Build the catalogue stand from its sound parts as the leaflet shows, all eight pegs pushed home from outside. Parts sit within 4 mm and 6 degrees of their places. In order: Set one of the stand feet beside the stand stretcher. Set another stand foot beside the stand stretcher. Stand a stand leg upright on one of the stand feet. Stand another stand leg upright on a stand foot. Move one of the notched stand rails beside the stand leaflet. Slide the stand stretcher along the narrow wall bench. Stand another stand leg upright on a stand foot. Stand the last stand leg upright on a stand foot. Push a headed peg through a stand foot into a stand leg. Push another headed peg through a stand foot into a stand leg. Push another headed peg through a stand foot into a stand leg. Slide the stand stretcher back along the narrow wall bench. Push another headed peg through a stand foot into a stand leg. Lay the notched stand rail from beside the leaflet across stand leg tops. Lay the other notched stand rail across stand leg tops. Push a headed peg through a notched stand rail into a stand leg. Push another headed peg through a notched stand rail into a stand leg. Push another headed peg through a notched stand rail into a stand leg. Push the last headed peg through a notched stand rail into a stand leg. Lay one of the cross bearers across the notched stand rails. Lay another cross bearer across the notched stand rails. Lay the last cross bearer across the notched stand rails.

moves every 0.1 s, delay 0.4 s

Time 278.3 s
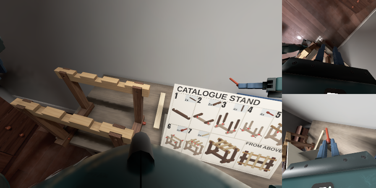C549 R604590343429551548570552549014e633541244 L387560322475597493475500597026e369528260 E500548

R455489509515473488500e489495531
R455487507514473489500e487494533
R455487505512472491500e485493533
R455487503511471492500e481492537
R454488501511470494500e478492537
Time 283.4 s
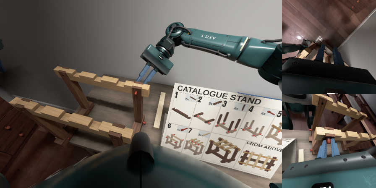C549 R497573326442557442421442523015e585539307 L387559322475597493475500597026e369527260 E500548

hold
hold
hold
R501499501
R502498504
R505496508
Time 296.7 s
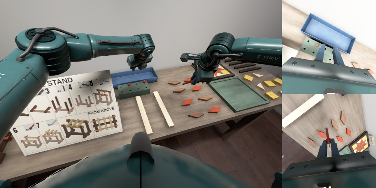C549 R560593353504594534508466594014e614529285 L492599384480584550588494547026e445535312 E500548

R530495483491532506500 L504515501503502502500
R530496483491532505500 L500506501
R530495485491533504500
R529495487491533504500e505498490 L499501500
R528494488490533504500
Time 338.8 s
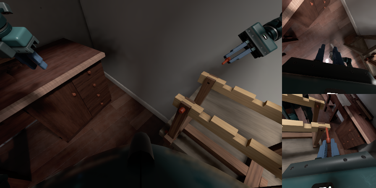C549 R581563348421557477443448564014e613543288 L412562334501597525600499499026e369532262 E500548

R497504498
R498501499
R499500499500500501500
hold
R500500500
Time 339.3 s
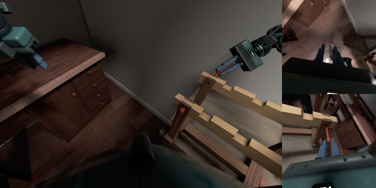C549 R578575346421558480443443559014e617549282 L412561334501597525600499499026e369532262 E500548

hold
hold
R498500497500500500509
R497500495
R497500496
R498500498
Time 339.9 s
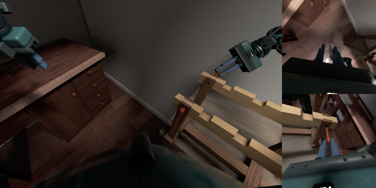C549 R578575346420557481444442559014e617549282 L412561334501597525600499499026e369532262 E500548

R499501499
R498501499500500499500
R496499496
R494498494501500498500
R496499495
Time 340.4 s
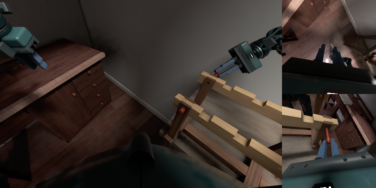C549 R577575344421558481444442559015e618549280 L412561334501597525600499499026e369532262 E500548

R499499498501500500500
R500500500
hold
hold
R496500496
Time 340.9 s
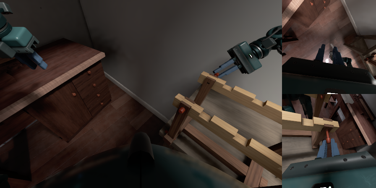C549 R575575343422560481442443558015e620549278 L412561334501597525600499499026e369532262 E500548

R492500493
R491499491
R491499491
R491500491499500501500
R491500492
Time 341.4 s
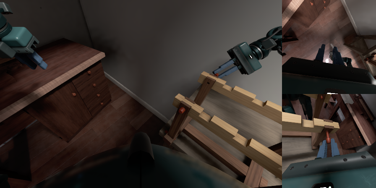C549 R574575342422559482443442558015e620549277 L412562334501597525600499499026e369532262 E500548

R493500493
R495500495
R499501499
R503501503499500501500
hold
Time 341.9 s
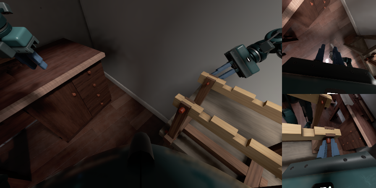C549 R569575337421559481443442558015e623550273 L412561334501597525600499499026e369532262 E500548

hold
hold
R500500500500500500525
hold
hold
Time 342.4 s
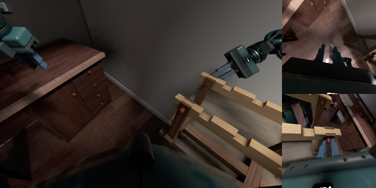C549 R569575337421558481444442559015e623550273 L412562334501597525600499499026e369532262 E500548

hold
hold
hold
hold
R502499501
R504498502
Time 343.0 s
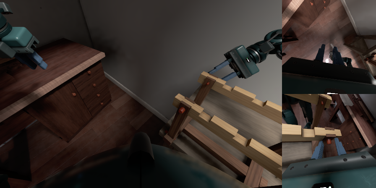C549 R569575337421558481443442559040e623550273 L412561334501597525600499499026e369532262 E500548

R507497504
R512495506
R518493508500500498500
R522493509500501495500
R523497509499502490500
R524503507498503485500e498486506
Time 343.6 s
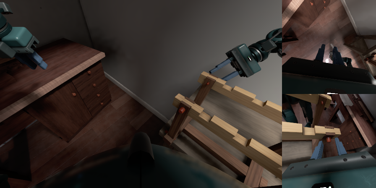C549 R571574338421558481444442559040e622550274 L412561334501597525600499499026e369532262 E500548

R521512504498504480500e500489502
R517520501498505475500e501493500
R511526497497505473500e502494498
R506527494497505473500
R501525493497504476500
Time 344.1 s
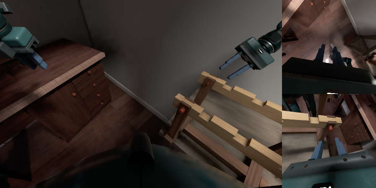C549 R583573342432571482437454562040e621545277 L412561334501597525600499499026e369532262 E500548

R498520494498503480500
R498515495499502485500
R498510496499502491500
R499505498499501496500
hold
